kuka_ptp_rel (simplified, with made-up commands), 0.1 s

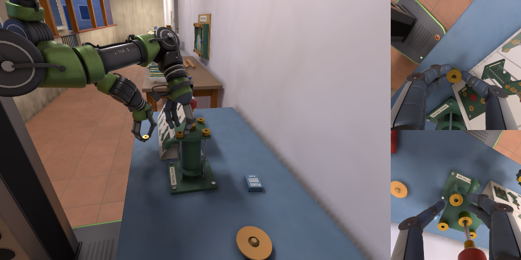R joints -37 4 91 -40 -100 -87, 443 -36 966, 0 0 -100, -47 88 0, 41, tips 0 -30 146, 12 29 147, -12 29 147. L joints -19 -21 87 -44 -51 -99, 319 203 804, 0 0 -100, 78 62 0, 17, tips 0 17 143, 12 -16 145, -12 -19 146. Torso joints 822. Base. Camera 378 -580 1259, 18 86 -49, 98 -20 1

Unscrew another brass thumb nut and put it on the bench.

R: PTP_REL {A1 0.28, A2 0.62, A3 -1.36, A4 1.00, A5 -1.64, A6 3.60}
R: GRIP(41.8)
L: PTP_REL {A1 0.03, A2 1.11, A3 -3.36, A4 -1.77, A5 1.47, A6 2.45}
L: GRIP(2.3)
